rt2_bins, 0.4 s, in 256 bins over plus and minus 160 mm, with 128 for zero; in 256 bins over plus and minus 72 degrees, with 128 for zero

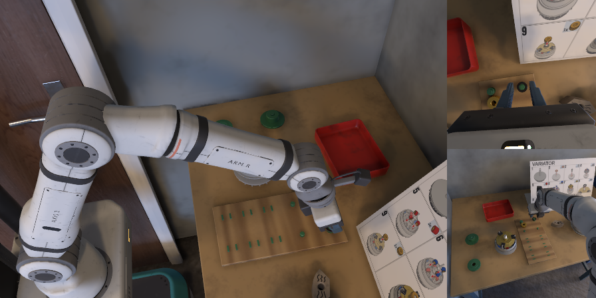R 668 -40 55, 35 -2 -94, -7 -100 0, 33. Camera 435 -421 829, 3 63 -78, 98 -16 -9

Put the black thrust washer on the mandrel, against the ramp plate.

0 128 128 113 128 128 128 179
